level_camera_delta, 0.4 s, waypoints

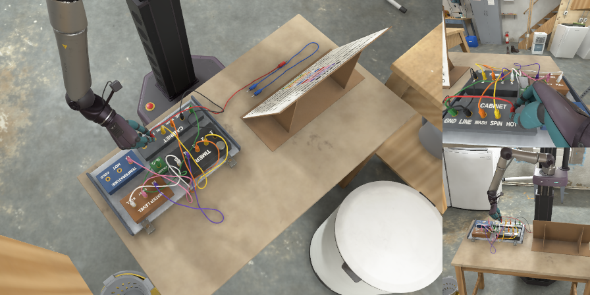R -276 1088 494, 51 83 23, 42 0 -91, 0, tips 14 37 125, 16 58 127, 7 45 64, -10 43 57, -22 41 52. Base. Camera 1149, -5 92 38, 100 5 0

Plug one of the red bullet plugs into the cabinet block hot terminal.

R499502503500500500500t501510497i502490497m500500500r500500500l500500500
